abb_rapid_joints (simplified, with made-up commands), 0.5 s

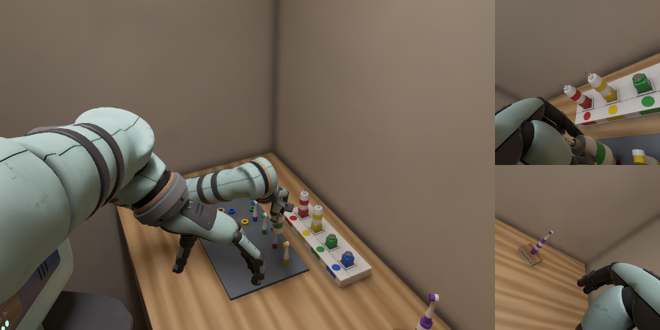R joints 135 39 -89 121 -116 93 -98, 342 33 1205, 0 0 -100, 100 0 0, 81, tips 13 -10 103, 18 89 104, 3 90 105. L joints 11 38 3 112 57 -138 122, 410 458 934, 0 0 -100, -36 -93 0, 11, tips 13 -24 104, 13 -56 105, 6 -37 54. Torso joints 314. Base. Camera 423 -310 1586, -9 84 -54, 99 10 -2
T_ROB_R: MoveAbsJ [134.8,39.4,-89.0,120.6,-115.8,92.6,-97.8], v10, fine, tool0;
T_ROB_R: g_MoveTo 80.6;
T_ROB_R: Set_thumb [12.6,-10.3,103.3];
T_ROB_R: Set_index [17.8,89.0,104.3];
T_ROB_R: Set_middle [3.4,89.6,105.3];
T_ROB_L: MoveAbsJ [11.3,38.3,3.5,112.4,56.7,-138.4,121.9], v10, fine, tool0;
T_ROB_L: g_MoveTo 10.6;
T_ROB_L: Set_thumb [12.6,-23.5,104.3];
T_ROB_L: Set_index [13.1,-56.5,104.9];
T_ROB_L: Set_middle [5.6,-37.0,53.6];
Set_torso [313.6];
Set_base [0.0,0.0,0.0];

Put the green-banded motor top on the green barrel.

T_ROB_R: MoveAbsJ [134.9,39.4,-89.0,120.7,-115.7,92.7,-97.8], v10, fine, tool0;
T_ROB_L: MoveAbsJ [30.5,31.2,2.8,86.7,50.4,-147.4,138.3], v300, fine, tool0;
T_ROB_L: g_MoveTo 0.0;
T_ROB_L: Set_thumb [13.7,-36.5,100.6];
T_ROB_L: Set_index [14.7,-44.3,101.2];
T_ROB_L: Set_middle [5.7,-37.8,53.1];
